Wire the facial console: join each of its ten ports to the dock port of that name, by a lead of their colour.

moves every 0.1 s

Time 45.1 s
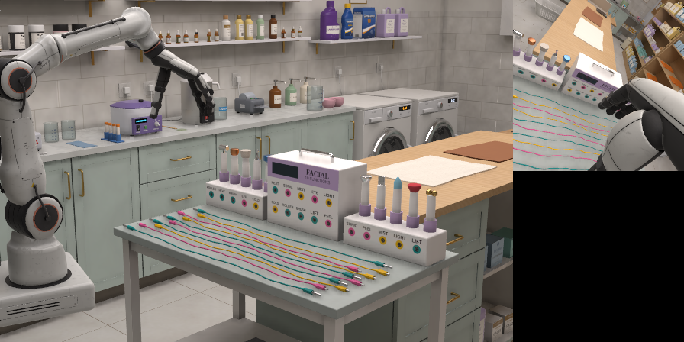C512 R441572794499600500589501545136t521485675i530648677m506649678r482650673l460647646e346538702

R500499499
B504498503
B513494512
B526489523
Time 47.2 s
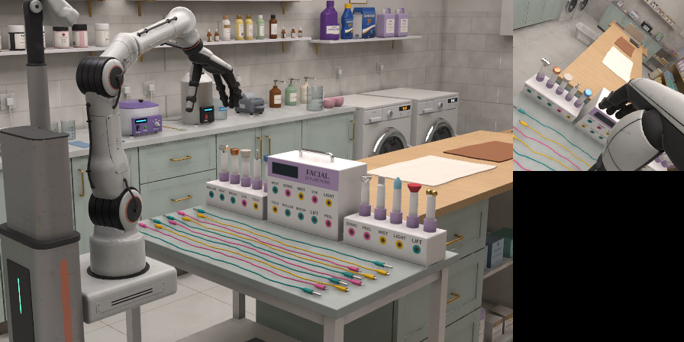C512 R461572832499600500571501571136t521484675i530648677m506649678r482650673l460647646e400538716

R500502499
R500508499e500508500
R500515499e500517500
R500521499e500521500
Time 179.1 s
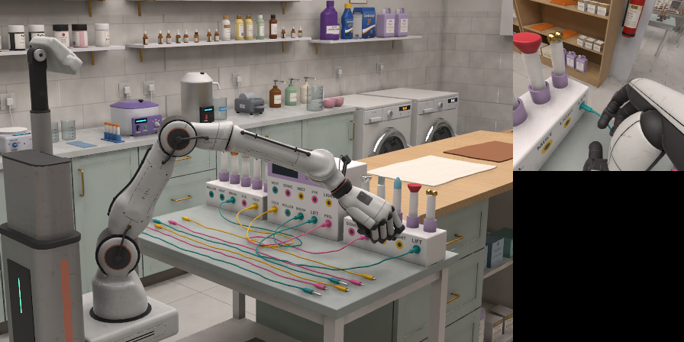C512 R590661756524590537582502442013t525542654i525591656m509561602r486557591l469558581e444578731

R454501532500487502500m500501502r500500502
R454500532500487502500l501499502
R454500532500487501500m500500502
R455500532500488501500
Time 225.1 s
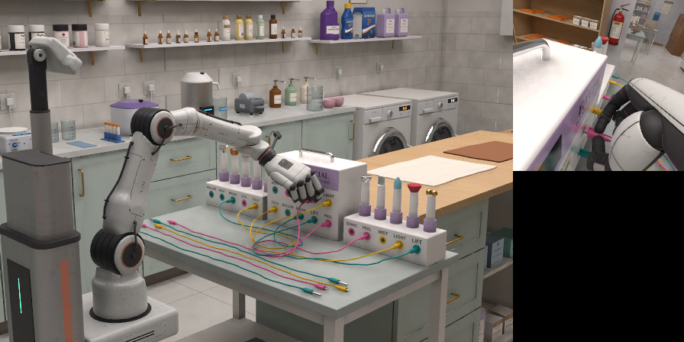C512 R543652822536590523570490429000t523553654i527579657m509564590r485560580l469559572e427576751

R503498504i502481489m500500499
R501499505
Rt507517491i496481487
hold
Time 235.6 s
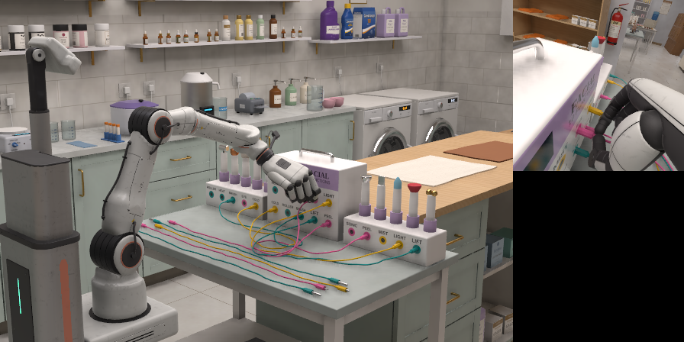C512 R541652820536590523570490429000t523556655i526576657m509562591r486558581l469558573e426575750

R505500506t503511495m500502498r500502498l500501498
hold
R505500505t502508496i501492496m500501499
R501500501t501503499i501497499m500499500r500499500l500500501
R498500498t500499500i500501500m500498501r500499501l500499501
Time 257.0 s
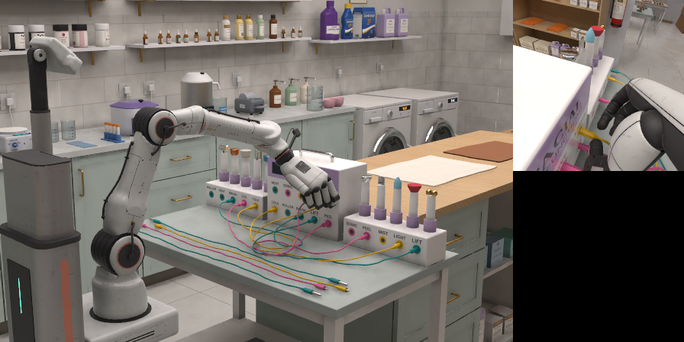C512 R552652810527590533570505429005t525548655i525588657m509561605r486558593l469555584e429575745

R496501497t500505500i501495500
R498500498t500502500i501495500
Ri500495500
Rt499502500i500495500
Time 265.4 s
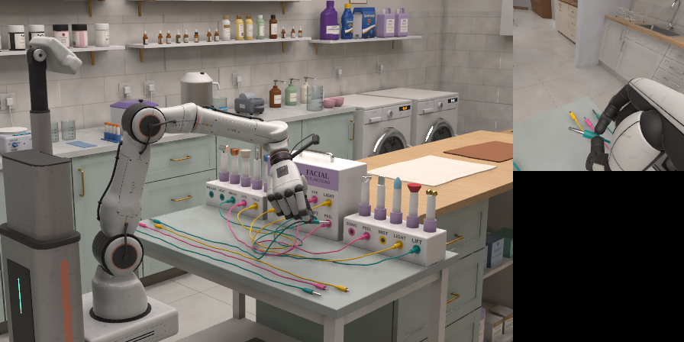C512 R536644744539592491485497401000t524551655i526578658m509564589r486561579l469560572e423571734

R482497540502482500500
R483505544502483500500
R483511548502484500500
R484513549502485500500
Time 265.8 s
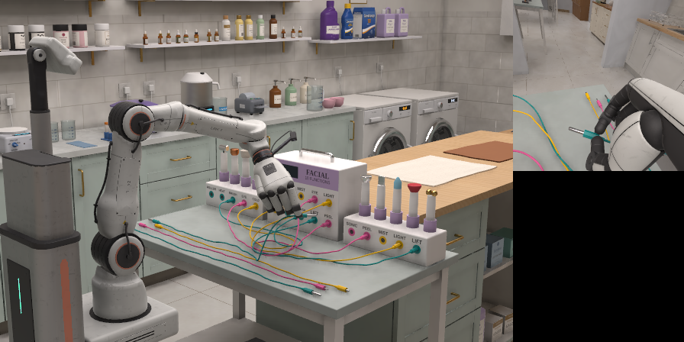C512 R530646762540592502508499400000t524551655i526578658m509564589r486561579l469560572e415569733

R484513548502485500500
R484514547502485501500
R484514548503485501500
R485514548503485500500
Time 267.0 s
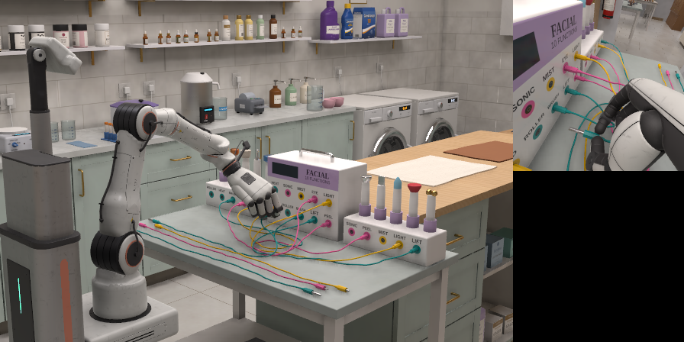C512 R510666828528591531568504427000t524551655i526578658m509564589r486561579l469560572e416572745

R509512529502495500500
R512510519502497500500
R510505510
R506502503
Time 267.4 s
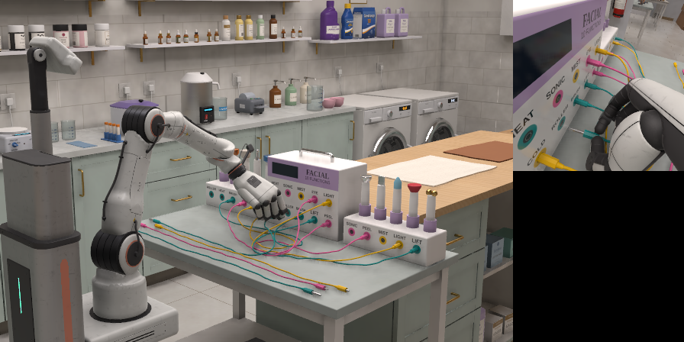C512 R514669836526591533570505429000t524551655i526578658m509564589r486561579l469560572e420574752

hold
hold
hold
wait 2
R501499499
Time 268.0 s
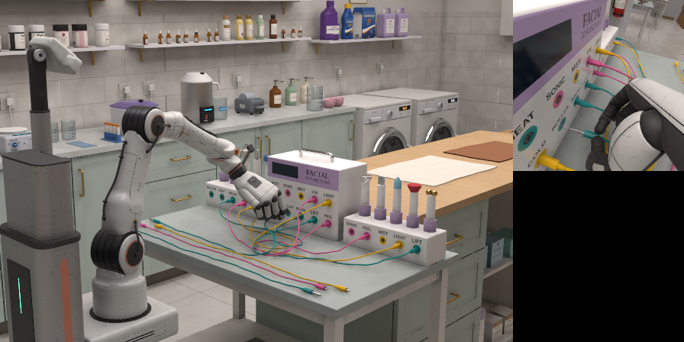C512 R514670836527590533570505429000t524551655i526578658m509564589r486561579l469560572e421574752

hold
hold
hold
R501498501500503500500
R502497503500505500500
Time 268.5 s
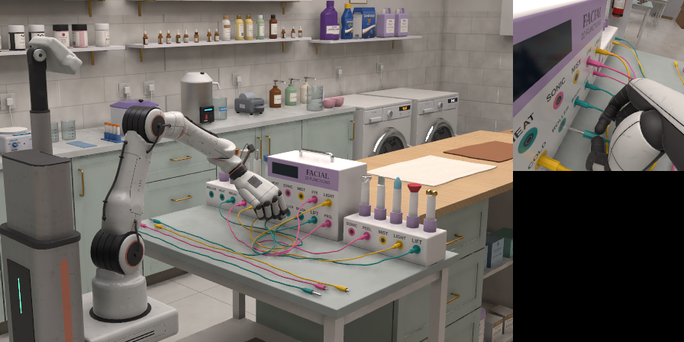C512 R515669836527590533570505429000t524551655i526578658m509564589r486561579l469560572e421575753

R502498504
R502499502
R503499501
R503499501500500500500
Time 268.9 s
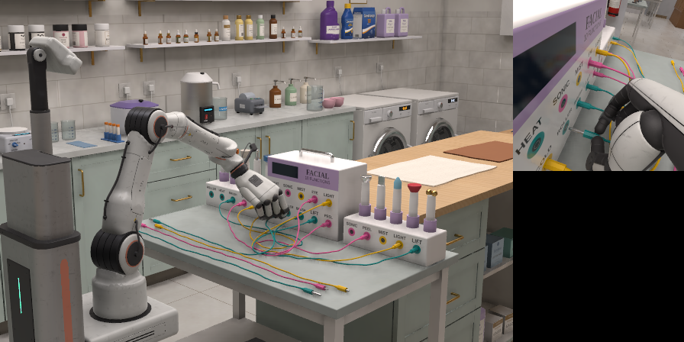C512 R516669838528591532567505426000t524551655i526578658m509564589r486561579l469560572e422576755

R503499502
R503499503
R504498503
R504498503
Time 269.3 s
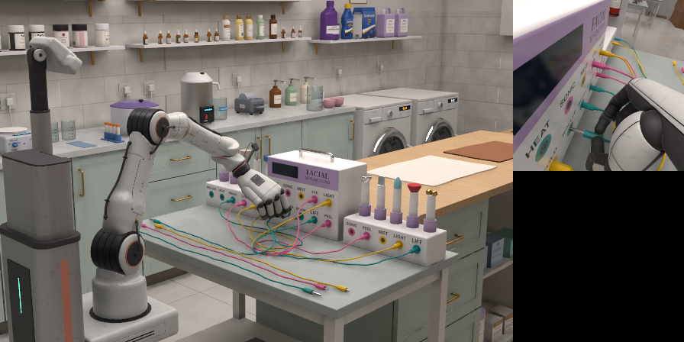C512 R518669839528591532567505426000t524551655i526578658m509564589r486561579l469560572e423577757

R504499504
R504499504
R503499502
hold
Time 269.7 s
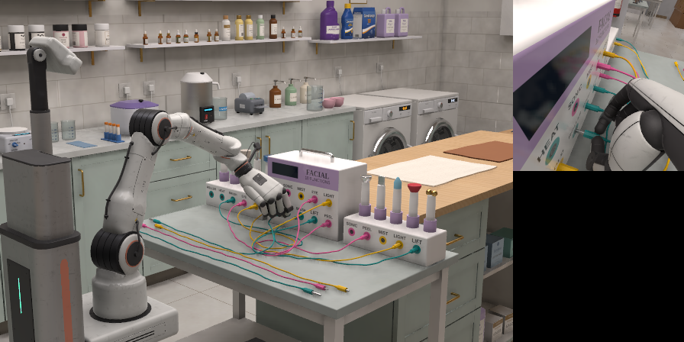C512 R519669841528591532567505426000t524552655i526578658m509564589r486561579l469560572e425578758

hold
hold
R501499500t503514493i502486492m500500501
Rt504518491i503482489
R503499502t504519490
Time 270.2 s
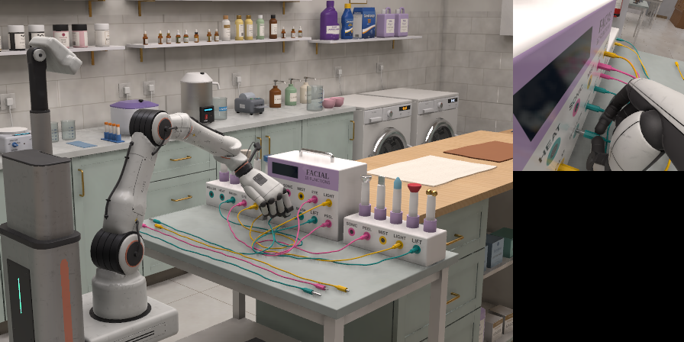C512 R519669841528591532567505426000t524552655i526578658m509564589r486561579l469560572e425578758

R504499503i504481488
R503499503m500500499
hold
hold
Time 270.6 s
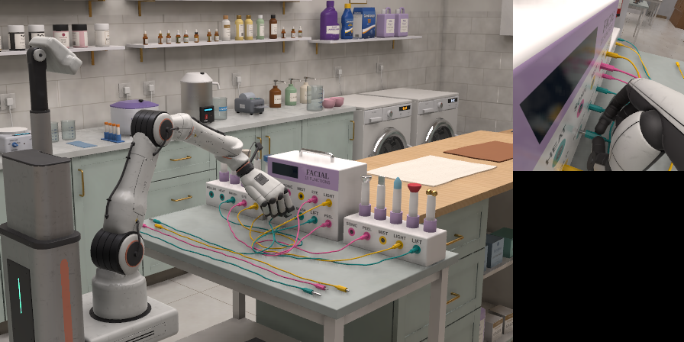C512 R520669842528591532567505426000t523552655i526578658m509564589r486561579l469560572e425579759

hold
R500499498t503510496i502490495
R499499497t499500500i500499500
Rt500499500i500501500
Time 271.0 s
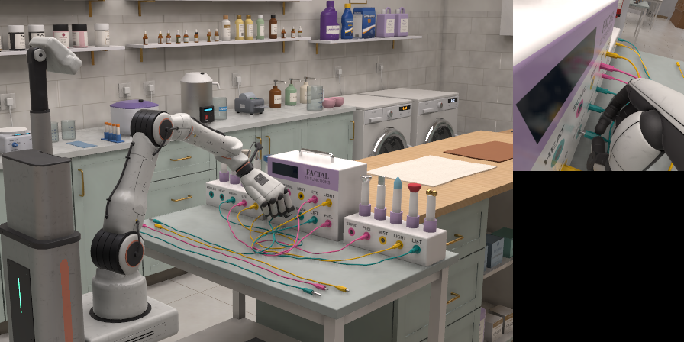C512 R520669842528591532567505426000t523552655i526578658m509564589r486561579l469560572e425578759

R498499498t500498500i500502500
R494500495t500497500i500503500
R491502492t502502499i501495499m499498517r500496514l501496512
R492502492t502504499i501496498m499498516
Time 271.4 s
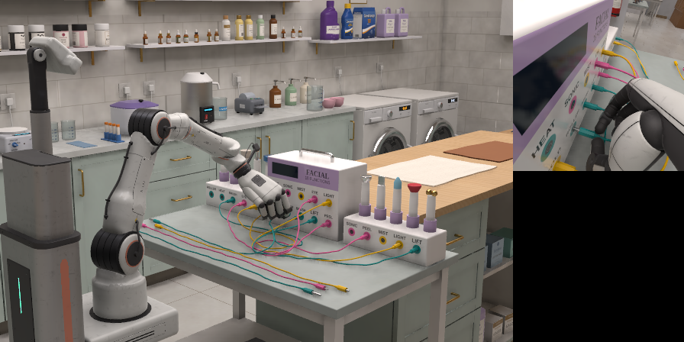C512 R518670840528591532567505426000t523550655i526579658m509563593r486559583l469558575e424577758

R494501494t502508497i501494496m500499509r500498507l501498507
Rt501510496i501492495m500500496r500501496l501501497
Rm500500495r500500496l501501496
Rm500500495r500500496l501501496
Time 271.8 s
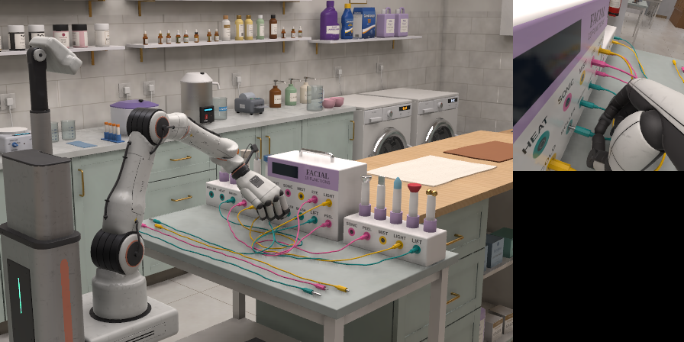C512 R517670839528591532567505426000t524555654i527575655m509562599r486558588l470557579e423577756

Rt501507497m500500496r500501496l501501497
Ri501493497m500500496r500501496l500501497
Rm500500496r500501496l500501497
R502498501t501508497m500500496r500501496l500501497
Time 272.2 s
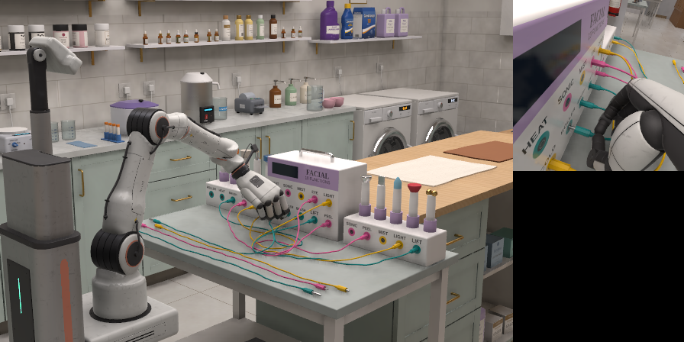C512 R517670839528591532567505426000t524555654i527575656m509562594r486558584l470558576e423577756

R504498504i501492496m500501496l500501497
R506498506m500501497r499501497
R506499506
R507499506t503509496m500501499r499502499
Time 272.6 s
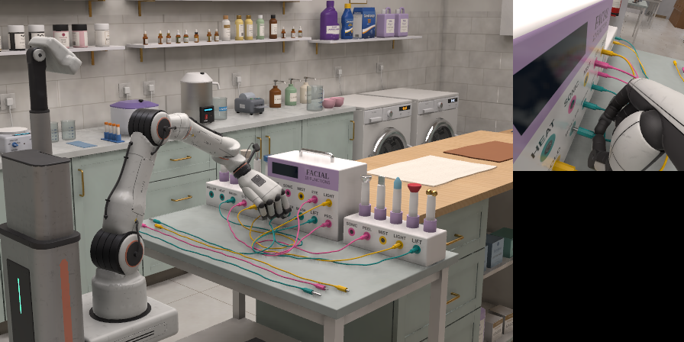C512 R518670840528591531567505426000t523555654i526575656m509563590r486560580l469559573e424578758

R508499508
R508500508
R507499507
R506500506
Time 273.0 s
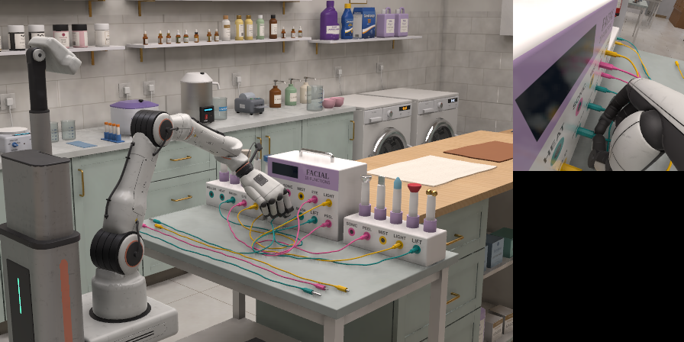C512 R520670842528591531567505426000t523555654i526576656m509564589r485561580l469559573e425579760

hold
hold
R501499501t502507497i501493497m500500501
R498499497t502499499i500502499m500497505r500500504l500500503
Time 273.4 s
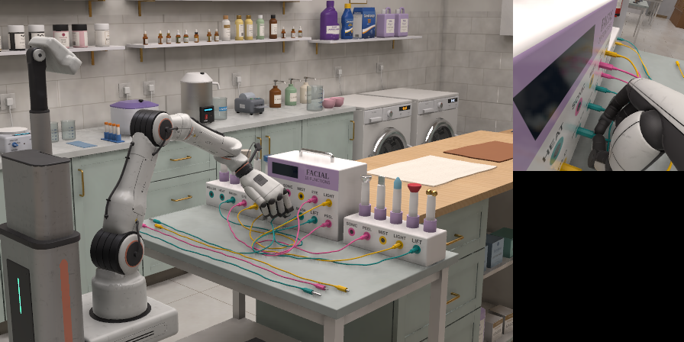C512 R520670842528590532567505426000t523556654i526576657m509563590r485561580l469559573e425578759

R497500496t502490500i499512500m500500508r501495508l502496507
R496498495t501486501i498515500m500499509r500498507l501498506
R494491494t500489501r500499504
R491482492m500500503r500500503l500500502
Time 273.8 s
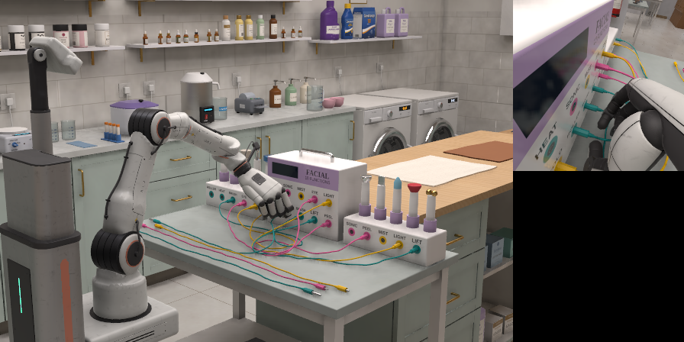C512 R518667840528591532567505426012t525543655i525590656m509562600r486558588l469557580e424577757

R482477491500496500500m500500503r500500503l500500502
R472478493500491500500m499500503r500500503l500500502
R464485498500486500500m499500503r500500503l500500502
R460495503499483501500m500500503r500500503l500500502
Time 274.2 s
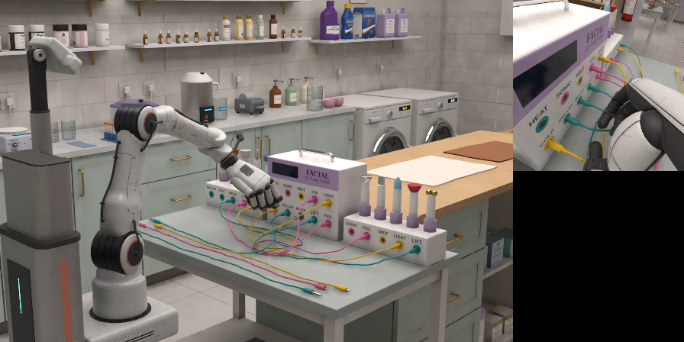C512 R507660839524590535576505435013t525542655i524591656m509562603r486558591l469556582e416572747

R458501506499481501500m500500503l501500502
R459501506500481501500r500500501l501499502
R460500506501481501500
R460500506501481501500
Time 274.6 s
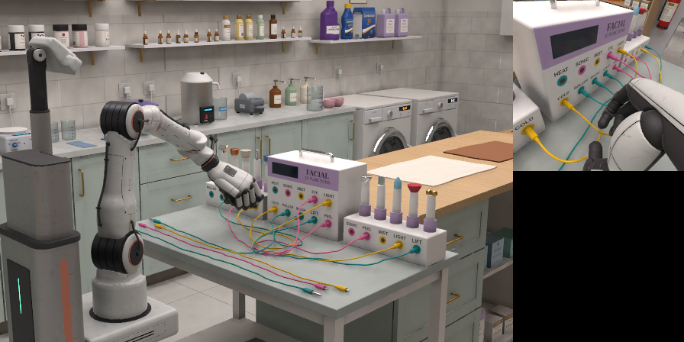C512 R486661843512591541592505462013t525542655i524591656m509561605r486558594l470555585e409569736

R459501506500481501500
R459501506500481501500
R459501507500481501500
R459501507500481501500
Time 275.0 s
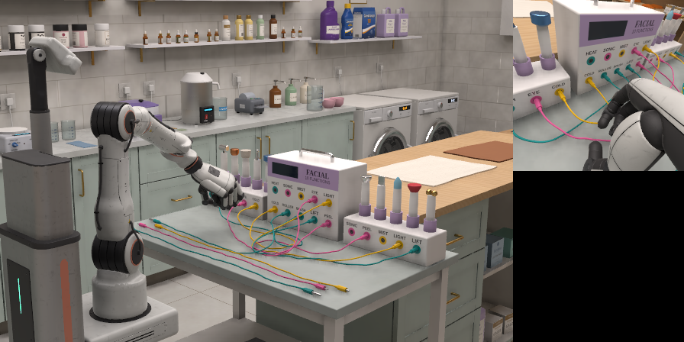C512 R468662846500591542599505489013t525542655i524591656m509561605r486558594l470555585e404568726

R460501507500481501500
R460501507500480501500
R459501508501480502500
R460501508501481502500
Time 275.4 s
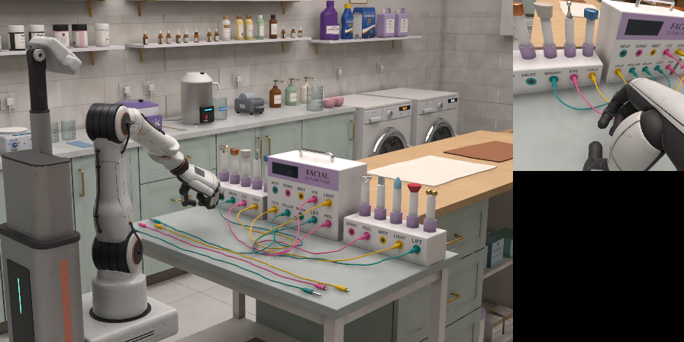C512 R449662849487591540598506518013t525542655i524591656m509561605r486558594l470555585e402568719

R459501508500481501500
R460501507500481501500
R459500508500480501500
R460500508500480502500
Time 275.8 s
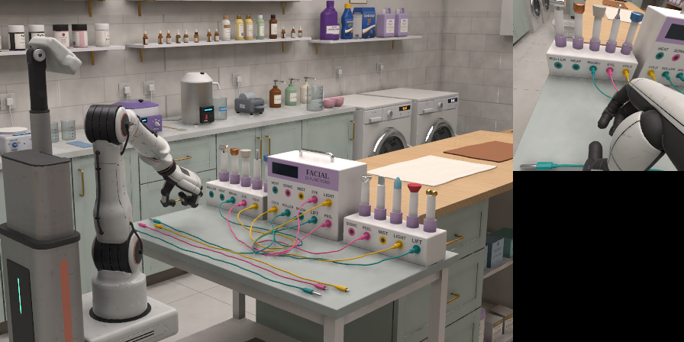C512 R431663853477591534589506545013t525542655i524591656m509561605r486558594l470555585e402569716

R460502508500481502500
R461505509501482501500
R465511510501485501500
R471518510500488502500
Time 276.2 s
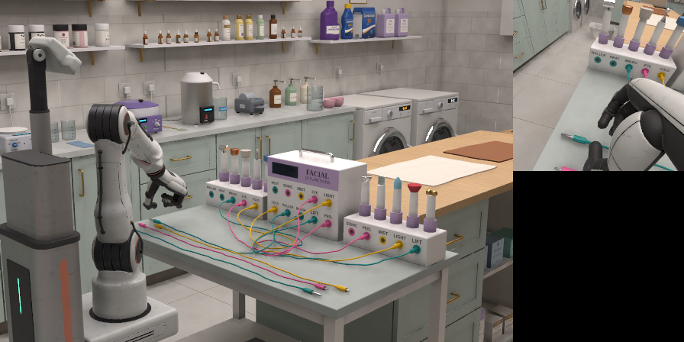C512 R414667856469591528576506565013t525542655i524591656m509561605r486558594l470555585e403569717

R481519508500493502500
R490517506
R497509503
hold
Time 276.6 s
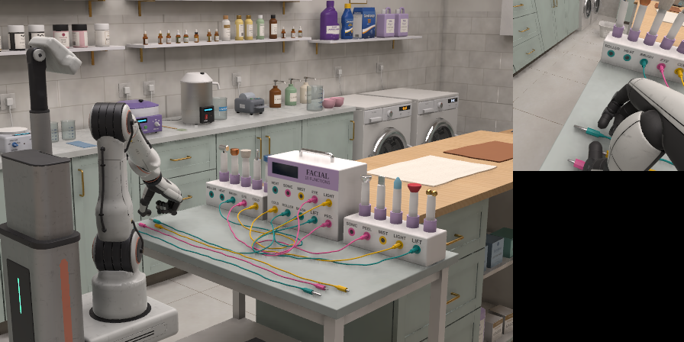C512 R410673859466590526573507568013t525542655i524591656m509561605r486558594l470555585e404568723

hold
hold
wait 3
R501499500
hold
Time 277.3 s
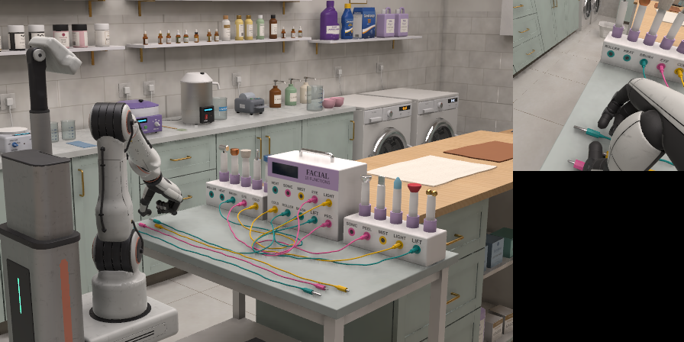C512 R410672859466590527573507568013t525542655i524591656m509561605r486558594l470555585e404568723

hold
hold
R503505503500499500500t500504500i501495500
R506510506t500502499i500498499m500500499l500500499
R507513507500499500500t500501500i500499500m500501500l501500500
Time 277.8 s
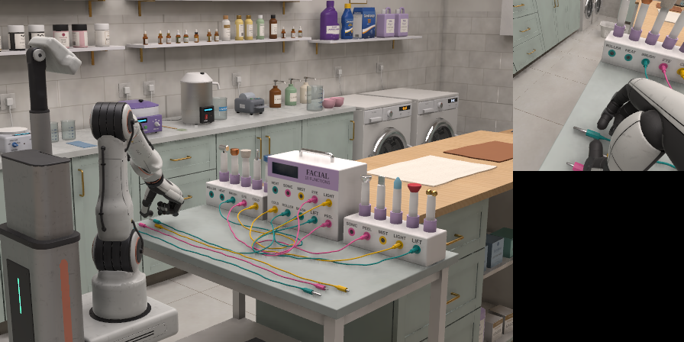C512 R411675860466590526572507569009t525544654i525589656m509561605r486557594l470555584e404568726

R507513506500499500500i500499500
R505513503500499500500t500503499i501495499m500500498r500500497l500500498
R502511501t500503500i501496500m500500501r500499500l500500501
R501508499t500504500i500496500m500500501r500500501l500500501
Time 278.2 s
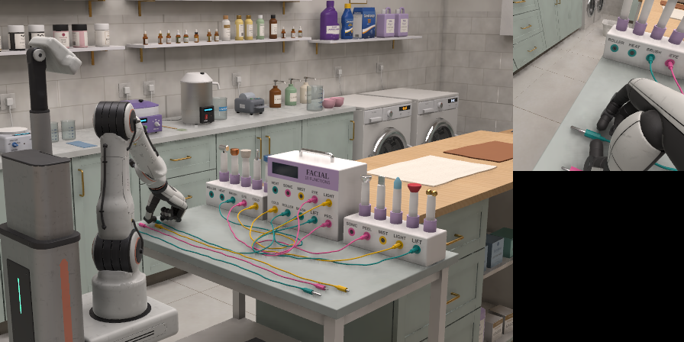C512 R413680862466590525571508570007t525546654i526586656m509562604r486557592l470555583e405569731

R501504499t500503501i500496501
Rt500503500i500496500
Rt500503500i501495500
Rt500504500i501495500
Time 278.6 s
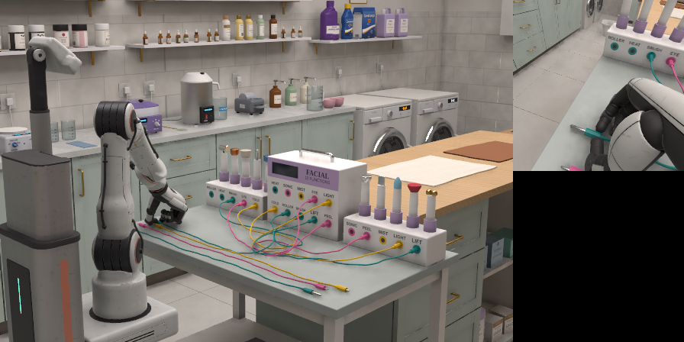C512 R413682862466590525571507570000t525550655i526581657m509562605r486557594l470555585e405569732

Ri500495500
Rt500500499i500499499
R500500499t500503497i500496497m500500498r500500498l500500498
Rt500507496i501493496m500499495r500500496l501500496
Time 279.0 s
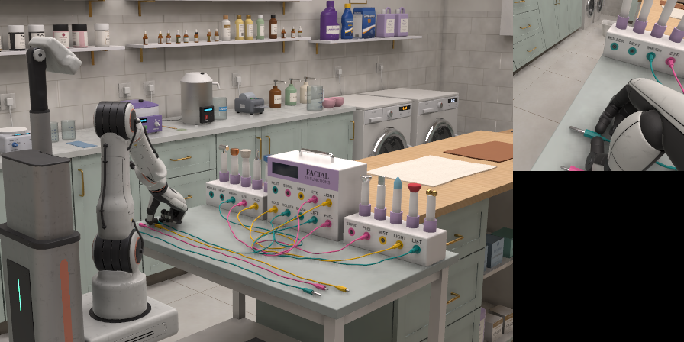C512 R413682862466590525571507570000t525551654i526579656m509562605r486557593l470555584e405569732

Rt501508496i501493496r500500496l501501496
R500498499t501509497i501492497m500500495r500500496l501501496
R501492499m500500495r500500496l501501496
R502485499m500500496r500500496
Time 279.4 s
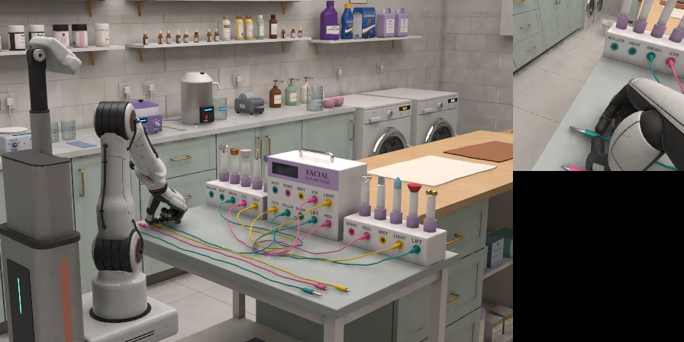C512 R413681862466590525571507570000t524552654i526578657m509561598r486557588l470557579e405569731

R503479499500504500500i502492496m500500496r500501496l500501497
R503477501500508501500m500500496r499501496l500501497
R502481503500513502500m500500496r499501496l500501497
R502487505500516502500m500501496r499501497l500501497
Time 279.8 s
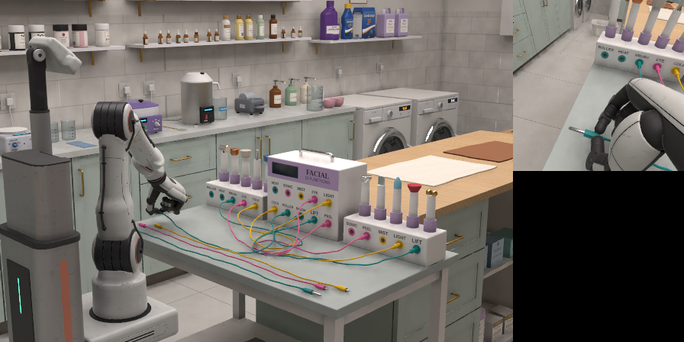C512 R414673863467590528577508564000t524552655i527578657m509561593r486558583l470558575e404568727

R502492507500518502500
R502495508500518502500m500502498r500502498l500501498
R503497508500519502500
R503498509500519502500
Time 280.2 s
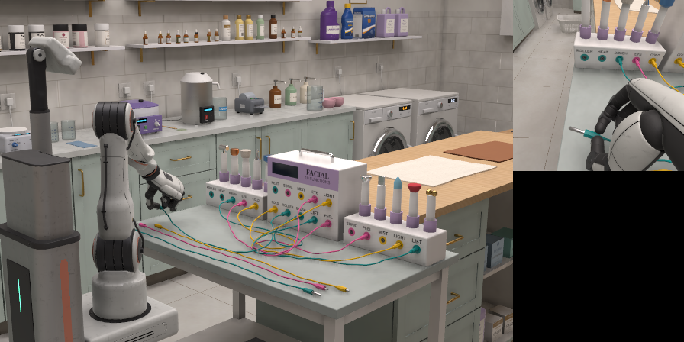C512 R416670867474589537592511537000t524552655i527578657m509563589r486560580l469559572e404569731

R503498510500518502500r499502499
R505499511500519502500
R506499512500519503500
R507499513500518503500
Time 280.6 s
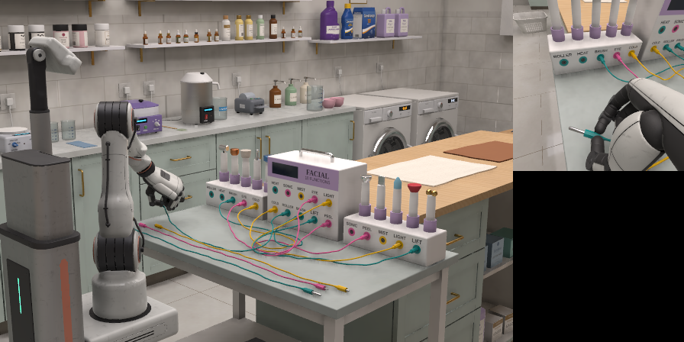C512 R418669871482588543598514513000t524552655i527578657m509564589r485561579l469559572e403570741

R509498515500518502500
R510498517500519502500
R512499518500519502500
R513499518500518502500
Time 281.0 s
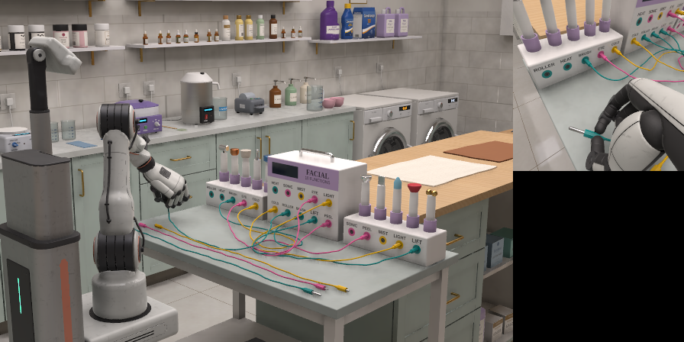C512 R423669880493588547597518481000t524552655i527578657m509564589r485561579l469559572e402573754

R514498520501518502500
R515498522501518502500
R516498522500519502500
R517498522500519502500
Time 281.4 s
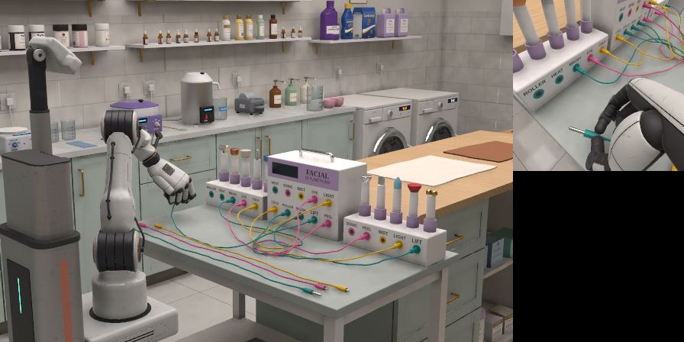C512 R430668889503588548587521455000t524552655i527578657m509564589r485561579l469559572e402581769

R518499524501518502500
R519500524501517502500
R520503525501514502500
R521505525501510501500
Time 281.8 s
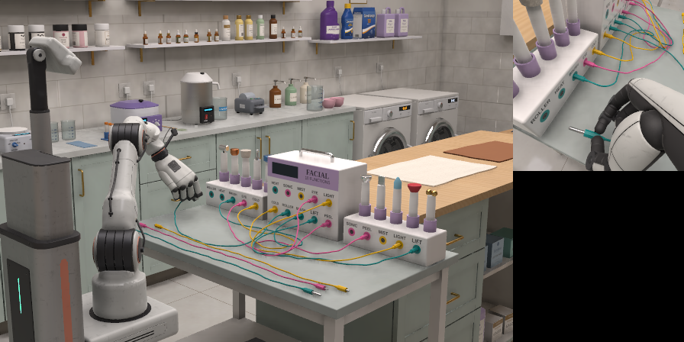C512 R437669898512588546573523436000t524552655i527578657m509564589r485561579l469559572e404593786

R520506520501506500500
R514505514
R508502507
hold
